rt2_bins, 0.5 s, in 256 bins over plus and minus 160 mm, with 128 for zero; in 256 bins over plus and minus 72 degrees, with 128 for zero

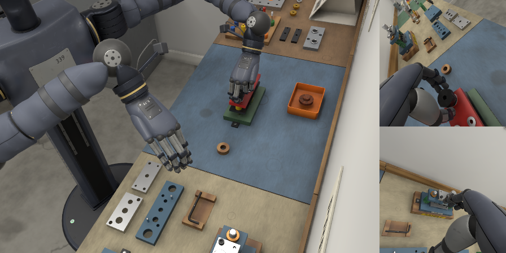R 574 36 312, 0 0 -100, 100 0 0, 96, tips 15 -12 123, 21 106 124, 4 106 125, -13 107 122, -28 104 102. L 444 413 117, 0 0 -100, -32 95 0, 36, tips 16 -20 125, 24 -70 125, 6 -70 125, -10 -43 56, -22 -42 51. Camera 1002 -218 915, -54 40 -74, 68 73 -10

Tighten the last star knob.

0 128 128 128 128 128 128 0 128 128 128 128 128 128 128 128 128 128 128 128 128 128 128 128 128 129 129 128 213 148 127 128 128 128 126 128 128 127 128 128 130 134 128 130 133
